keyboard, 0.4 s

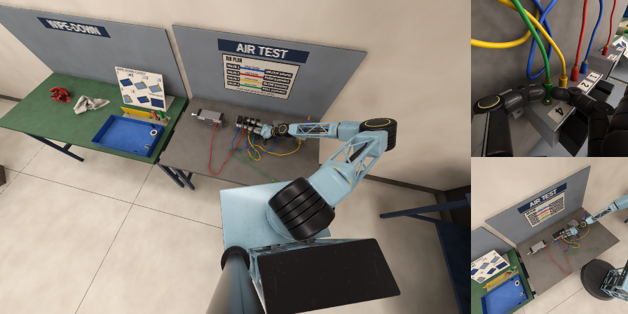R 149 1047 725, -64 68 37, -65 -73 21, 7, tips 0 -19 160, 30 126 156, 0 11 159, -30 126 156. Camera 1095, 0 89 45, 100 0 0

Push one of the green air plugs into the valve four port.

> d3 w9 x7
